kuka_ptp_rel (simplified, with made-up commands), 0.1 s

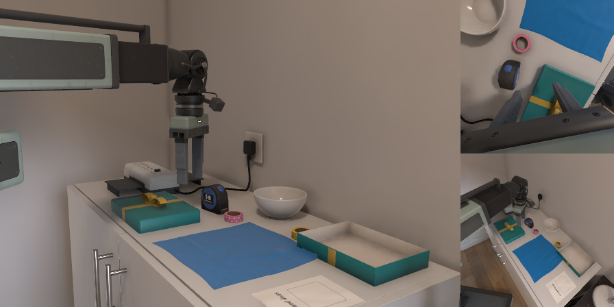R joints -65 113 0 -90 74, 316 574 100, -1 0 -100, -16 -99 0, 64. Torso joints 656. Camera 638 -398 330, -22 96 -17, 97 23 0

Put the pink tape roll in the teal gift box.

PTP_REL {A1 1.96, A2 11.1, A3 -0.02, A4 0.01, A5 -0.95}
